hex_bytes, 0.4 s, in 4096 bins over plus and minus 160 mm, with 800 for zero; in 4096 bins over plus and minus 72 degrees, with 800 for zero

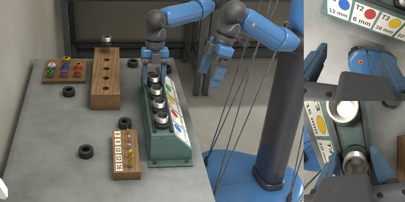R 39 811 1391, 2 98 -17, -100 0 -9, 55. L 213 704 1242, -26 96 -11, -24 5 97, 94. Base. Camera 947, 2 54 84, 100 -4 0

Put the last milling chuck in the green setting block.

73C8905C78008008006AB800800800800800800000800800800
